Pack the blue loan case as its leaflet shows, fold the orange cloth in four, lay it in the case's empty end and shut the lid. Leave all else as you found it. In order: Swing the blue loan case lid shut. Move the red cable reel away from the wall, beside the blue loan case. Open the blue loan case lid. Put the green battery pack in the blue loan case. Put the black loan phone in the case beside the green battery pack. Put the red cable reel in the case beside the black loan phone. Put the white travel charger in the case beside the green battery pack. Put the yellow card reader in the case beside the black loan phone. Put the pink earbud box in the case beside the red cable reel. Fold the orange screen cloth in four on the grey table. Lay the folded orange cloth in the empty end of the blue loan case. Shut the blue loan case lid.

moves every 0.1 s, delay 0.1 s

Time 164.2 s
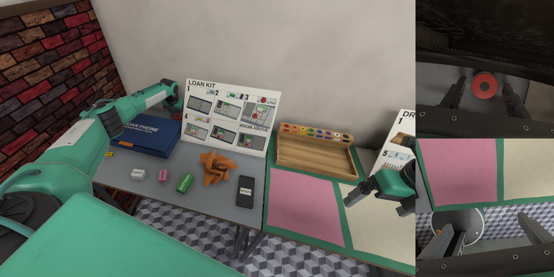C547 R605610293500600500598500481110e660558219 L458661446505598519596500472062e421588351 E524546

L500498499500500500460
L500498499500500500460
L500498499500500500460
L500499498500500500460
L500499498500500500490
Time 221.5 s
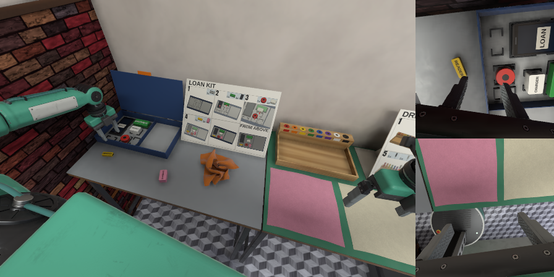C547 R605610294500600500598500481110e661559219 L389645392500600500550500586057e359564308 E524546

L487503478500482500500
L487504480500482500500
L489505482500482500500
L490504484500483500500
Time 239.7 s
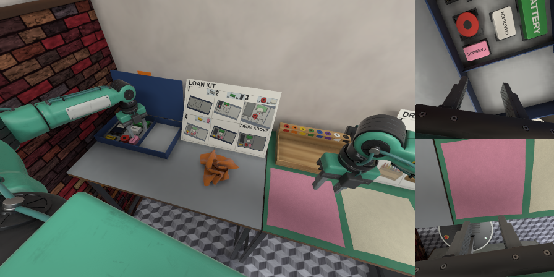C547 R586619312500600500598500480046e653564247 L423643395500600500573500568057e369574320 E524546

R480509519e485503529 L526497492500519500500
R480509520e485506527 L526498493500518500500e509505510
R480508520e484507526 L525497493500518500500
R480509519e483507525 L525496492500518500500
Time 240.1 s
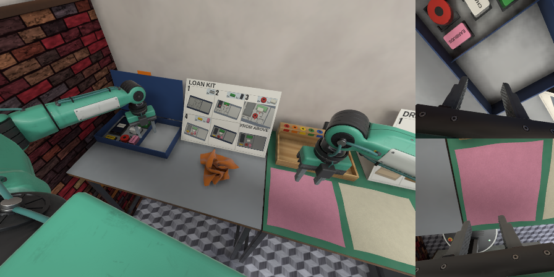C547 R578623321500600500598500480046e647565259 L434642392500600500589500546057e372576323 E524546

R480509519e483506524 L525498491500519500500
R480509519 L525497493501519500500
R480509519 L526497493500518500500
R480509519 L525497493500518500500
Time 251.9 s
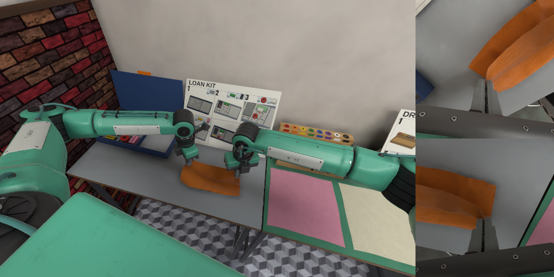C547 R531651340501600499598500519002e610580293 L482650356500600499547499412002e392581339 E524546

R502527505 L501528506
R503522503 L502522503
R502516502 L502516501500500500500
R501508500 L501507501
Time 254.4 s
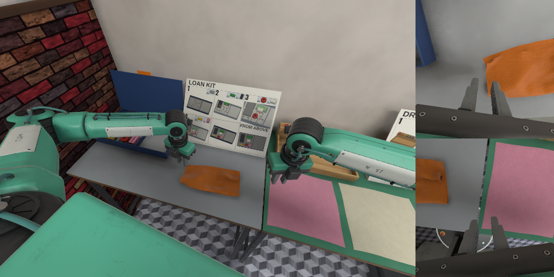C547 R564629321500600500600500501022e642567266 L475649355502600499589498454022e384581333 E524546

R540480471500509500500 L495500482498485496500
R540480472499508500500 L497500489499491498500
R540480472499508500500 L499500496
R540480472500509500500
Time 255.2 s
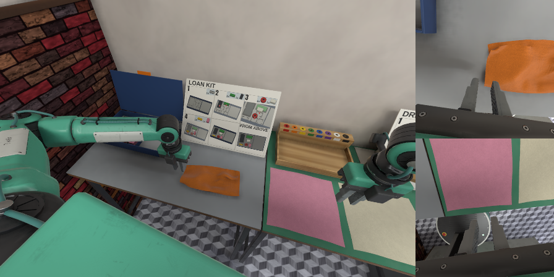C547 R597612298500600500597500476022e660559226 L473649350507600498595493470022e380580331 E524546

R519491486500504499500
R510494493
hold
R499499499500500500500
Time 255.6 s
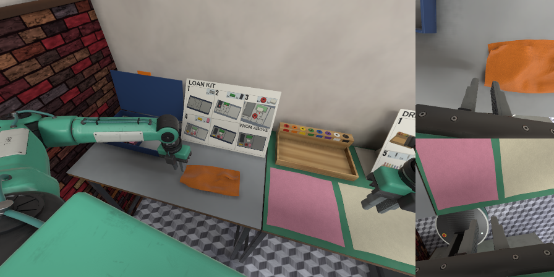C547 R604609294500600500596500472022e660558220 L473649350506600498595493470022e380581331 E524546

R499500499
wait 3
R499500499
hold
hold
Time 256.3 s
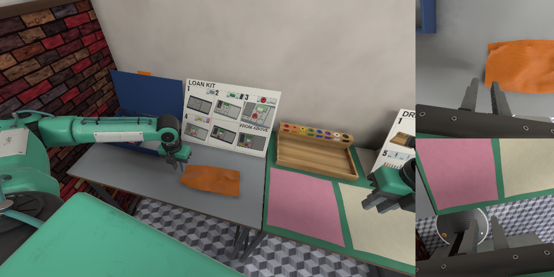C547 R604609293500600500596500472022e661558220 L473650350506600498595493470022e380581331 E524546

L499499499
hold
R494502503500500500504
R485506510e497500522
R476511518500499500500e494502535
R468515525e490506546
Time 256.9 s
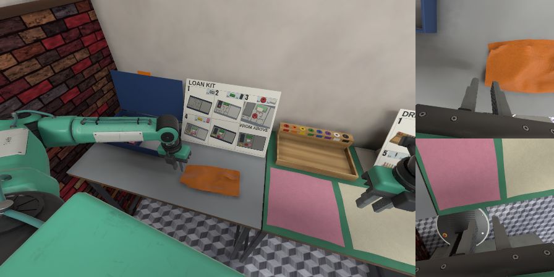C547 R600611297500600500596500472026e659559228 L473649350506600498595493470022e380580331 E524546

R463518528500499500500e486509552
R460519529500498500500
R460519529
R460519530501498500500
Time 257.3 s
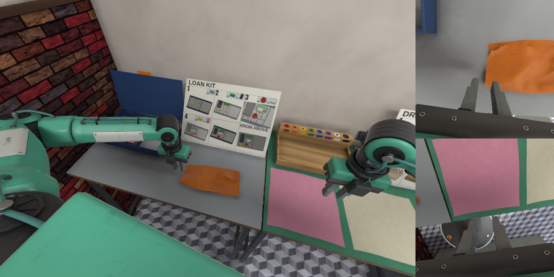C547 R584619309500600499597500474026e652563250 L473649350506600498595493470022e380580330 E524546

R461518530
R461519529
R461519529500499500500
R461519529500498500500
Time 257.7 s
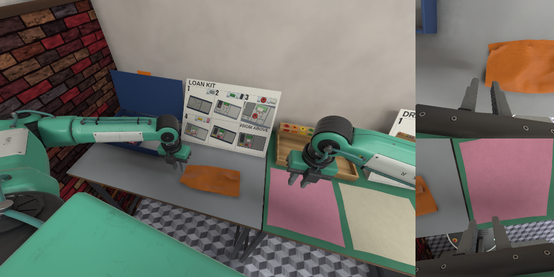C547 R569626320501600500597499476026e644567264 L473649350506600498595493470022e380580330 E524546

R461519530501498500500e466511537
R461519530501498501500e464509535
R461520529501498501500e463510532
R463522528501498500500e461515529
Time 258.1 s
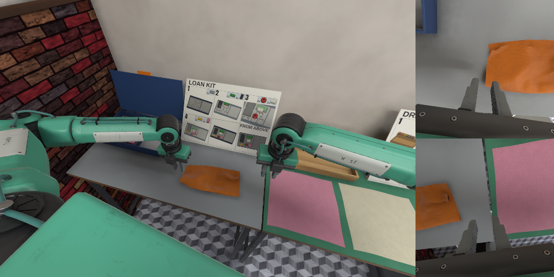C547 R550636335500600499598500479026e625573284 L473650350506600498595493470022e381580330 E524546

R466525527
R470529524
R477528519 L501499499
R484523513
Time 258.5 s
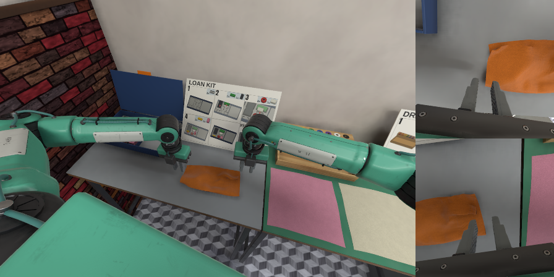C547 R537646345501600499598499480026e613578292 L473650349507600498595493470022e381580330 E524546

R491515508
R497506503
hold
hold
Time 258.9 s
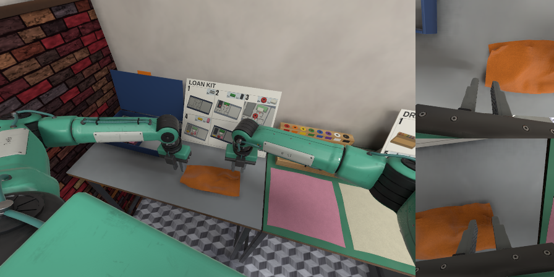C547 R532653349500600500598499480026e606582294 L474650350507600498595493470022e381580330 E524546

hold
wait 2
R501499498
hold
hold
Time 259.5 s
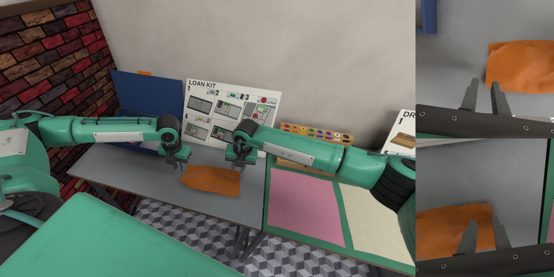C547 R532653349500600500598500480026e606582294 L473650350507600498595493470022e381580330 E524546

hold
R502509497
R504519494
R504521495
R502516498
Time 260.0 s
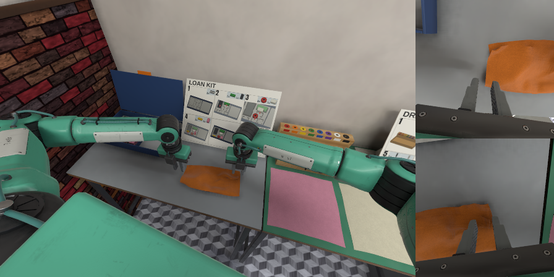C547 R533659348500600500598500480026e607585293 L474650350507600498595493470022e381580330 E524546

R500509498
hold
R500499499
hold
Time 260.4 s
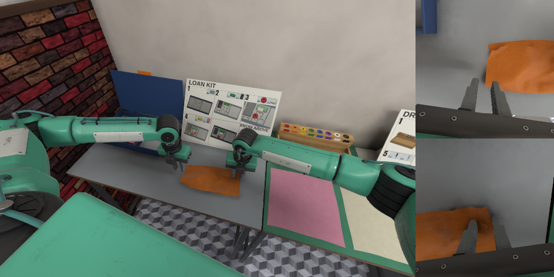C547 R533662347500600500598500480026e606587293 L473650350507600498595493470022e381580330 E524546

R500499499500500500474
hold
hold
hold
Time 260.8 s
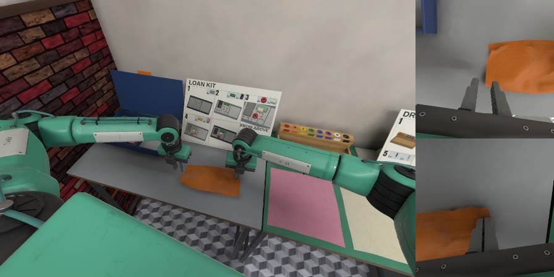C547 R533662348500600500598500480001e606587293 L473650350507600498595493470022e381580330 E524546

hold
R501499499
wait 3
R502497506
R504496513
R505498515
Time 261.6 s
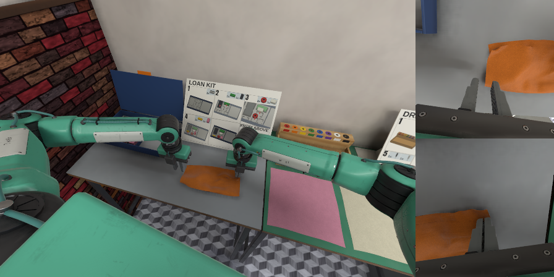C547 R534662351500600500598500480001e605586294 L473650350507600498595493470022e381580330 E524546

R504500511
R502500506
hold
hold
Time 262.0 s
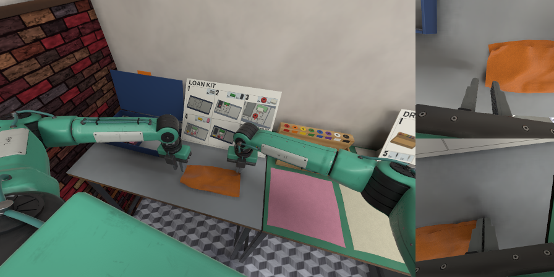C547 R535662354500600500598500480001e604586294 L474650350507600498595493470022e381580330 E524546

hold
R501499499500500500521 L500499499500500500510
hold
hold
hold
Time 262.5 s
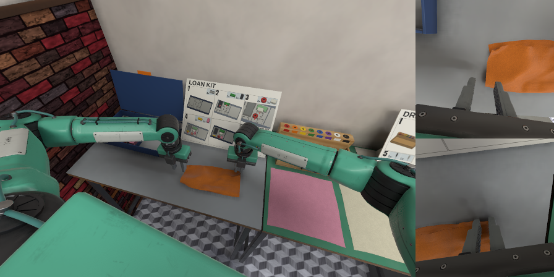C547 R535662354500600500598500480022e604586294 L473650350507600498595493470032e381580330 E524546

R501493498
R502482497
R506470492
R513461485
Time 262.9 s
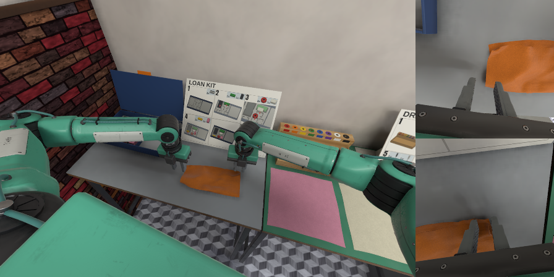C547 R535659354500600500598499480022e605584294 L473650350507600498595493470032e381580330 E524546

R520459479
R525461474
R529466471
R533471469500501500500
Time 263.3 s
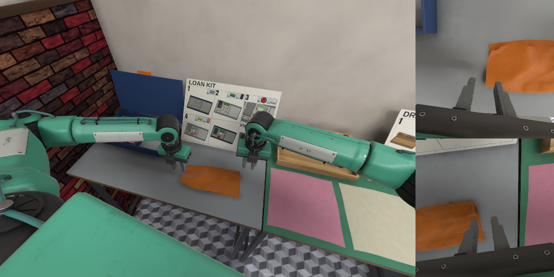C547 R543643346500600500598500480022e616576290 L473650350507600498595493470032e381580330 E524546

R537477466500502500500
R538480466
R539480466499502500500
R539480466499502500500
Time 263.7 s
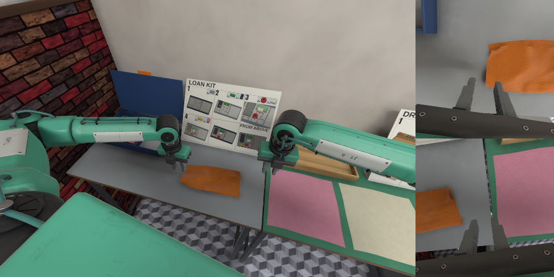C547 R557632333500600501598500478022e632570278 L473650350507600498595493470032e380580330 E524546

R538481466 L503504500501498501500
R538481466500501500500 L509512503501495503500
R539481466499502500500 L513521506501493504500
R538481466499502500500 L514526506501493505500
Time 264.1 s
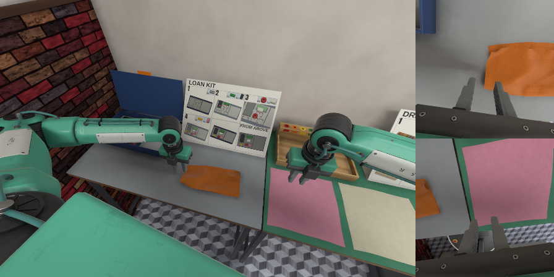C547 R576623317500600501597500476022e649564256 L476653351504600499597496474032e385584333 E524546

R538481466 L509526504501495504500
R538480467500502500500 L504521501
R536481467 L500513499501500500500e504503502
R533482469 L499505499
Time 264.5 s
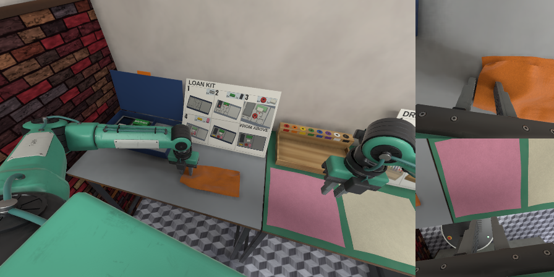C547 R592615304500600501596500473022e658560234 L479664353500600499598500480032e390589335 E524546

R528485475499501500500
R522489481
R514493488
L499502499
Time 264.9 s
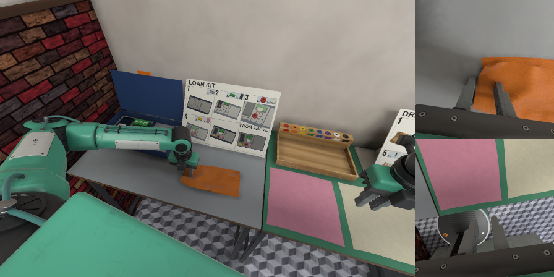C547 R602609295500600500596500472022e660558222 L479664353500600500598500480032e390588336 E524546

hold
R499499500
hold
hold
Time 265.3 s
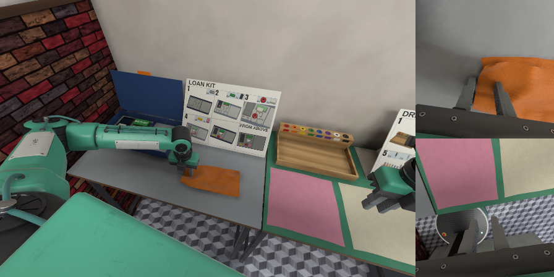C547 R604609294500600500596500472022e660558220 L479664353500600500598500480031e390588336 E524546

hold
R498500500
hold
hold
hold
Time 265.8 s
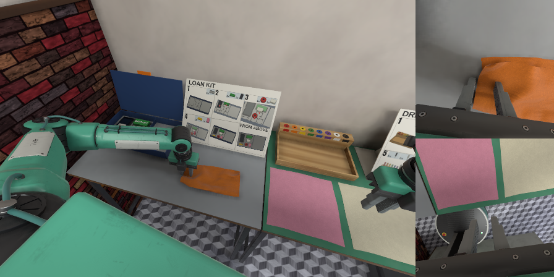C547 R604609294500600500596500472022e660558220 L479664353500600500598500480031e390588336 E524546

L499502499500500500468
hold
L499502499
hold
hold
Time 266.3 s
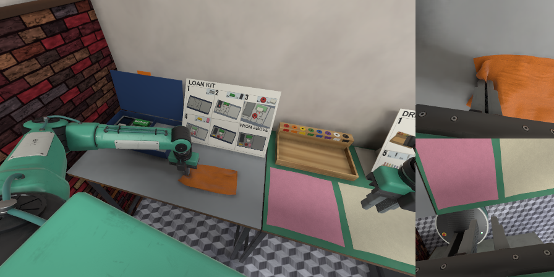C547 R604609294500600500596500472022e660558220 L479664353500600500598500480002e390588336 E524546

hold
L501491498
L504480498
L507471498
L506471497
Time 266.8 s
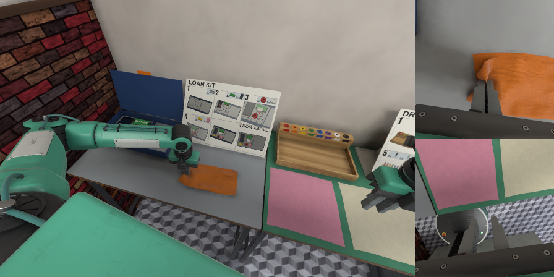C547 R604609294500600500596500472022e660558220 L480660353500600500598500480002e390587336 E524546

L504481498
L501493499
hold
hold
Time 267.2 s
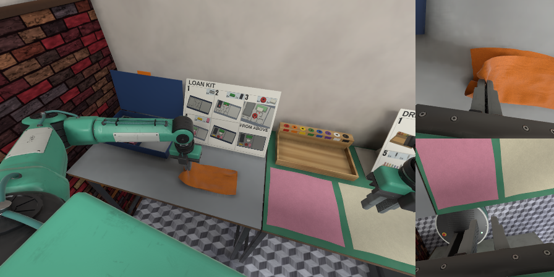C547 R604609294500600500596500472022e660558220 L481652352500600500598500480002e391586337 E524546

L498510500500500498500
L496521500500500497500
L495524500499500496500
L496519501
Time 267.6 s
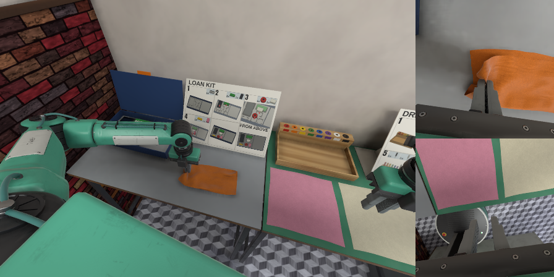C547 R604609294500600500596500472022e660558220 L480659352504600499598496480002e389587335 E524546

L497511500500500498500
hold
hold
hold
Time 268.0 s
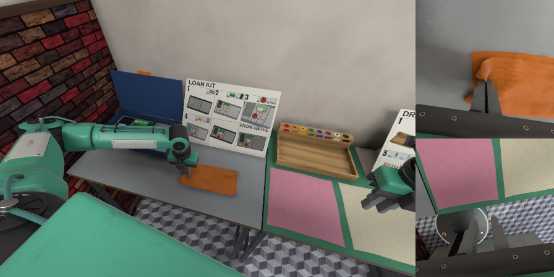C547 R604609294500600500596500472022e660558220 L480662353505600499598494480002e388588334 E524546

L500499499500500500536
hold
hold
hold
L499499500
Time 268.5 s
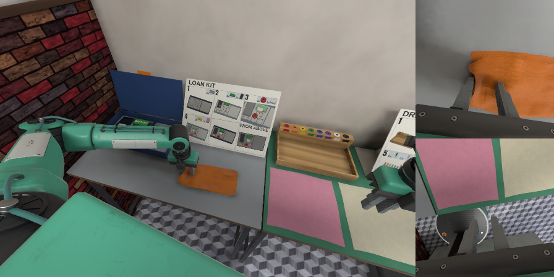C547 R604609294500600500596500472022e660558220 L480662353505600499598494480038e388588334 E524546

L494499502
L489500504
L490504502
L494507500
